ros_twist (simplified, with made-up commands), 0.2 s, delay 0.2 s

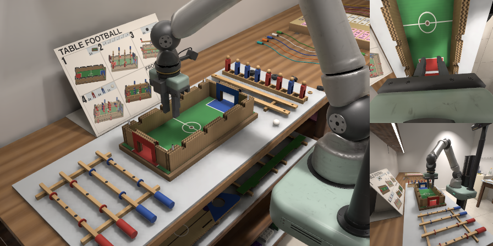R 469 188 138, 0 0 -100, -100 2 0, 28. Base. Camera -185 814 715, 57 -59 -57, -74 -67 -4

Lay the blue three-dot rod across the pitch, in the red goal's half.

twist: {linear: {x: 0.000, y: 0.003, z: -0.001}, angular: {x: 0.00, y: 0.00, z: 0.00}}
gripper: {position: 0.028}
cmd_vel: {linear: {x: 0.005, y: 0.183}, angular: {z: 0.00}}
